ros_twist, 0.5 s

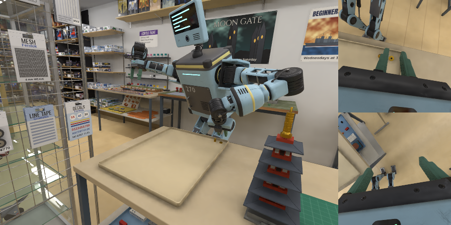R 438 -278 314, 17 0 -98, 0 -100 0, 110. L 241 349 61, -60 -23 -76, -35 94 0, 27. Base. Camera 976 865 386, -58 -78 -25, -81 59 3

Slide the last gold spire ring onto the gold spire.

right_twist: {linear: {x: 0.000, y: 0.000, z: 0.000}, angular: {x: 0.00, y: 0.00, z: 0.00}}
right_gripper: {position: 0.110}
left_twist: {linear: {x: 0.001, y: -0.004, z: -0.076}, angular: {x: 0.00, y: 0.00, z: 0.00}}
left_gripper: {position: 0.027}
cmd_vel: {linear: {x: 0.000, y: 0.000}, angular: {z: 0.000}}
